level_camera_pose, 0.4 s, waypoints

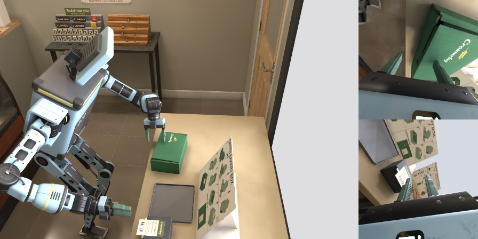R -240 1108 801, 99 12 -9, 11 -99 -8, 34. L -156 1160 1317, 5 93 -37, 98 -10 -14, 81. Base. Camera 1259, -1 61 79, 100 2 0
R440777450599512491511401492034 L461790579505593463598490486081 B500500500

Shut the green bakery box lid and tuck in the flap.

R439777444599512491512401498034 L461793579505594467599490486081
